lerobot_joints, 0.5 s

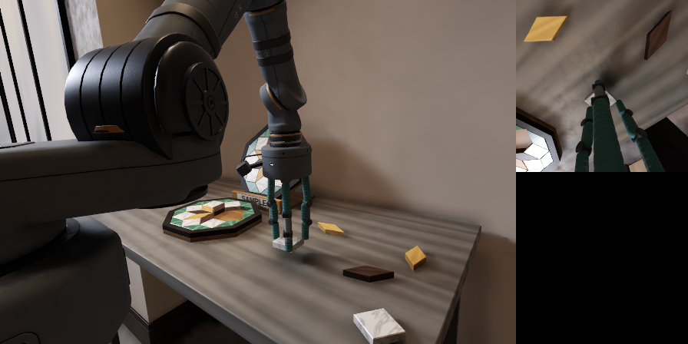R joints 30 -50 38 114 -8 33 7, 523 37 48, 1 0 -100, 7 -100 0, 58. Torso joints 768. Base. Camera 70 -322 317, 70 68 -21, 69 -72 -6
{"j1.pos": 30.1, "j2.pos": -49.5, "j3.pos": 37.7, "j4.pos": 113.8, "j5.pos": -8.1, "j6.pos": 32.5, "j7.pos": 7.2, "grip.pos": 45, "t1.pos": 767.6, "forward.pos": 0.0, "left.pos": 0.0, "turn_left.pos": 0.0}

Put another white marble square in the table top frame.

{"j1.pos": 16.8, "j2.pos": -44.2, "j3.pos": 41.6, "j4.pos": 97.8, "j5.pos": -12.7, "j6.pos": 47.1, "j7.pos": 10.5, "grip.pos": 43, "t1.pos": 767.6, "forward.pos": 0.0, "left.pos": 0.0, "turn_left.pos": 0.0}
